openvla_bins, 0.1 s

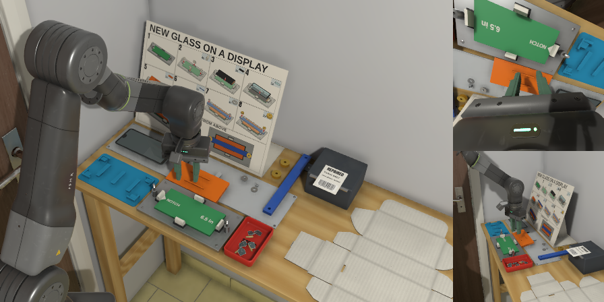R -98 61 1369, -3 72 70, -99 -11 7, 32. Camera 1051, 2 -72 -69

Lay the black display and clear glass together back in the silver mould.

119 118 137 128 108 109 167
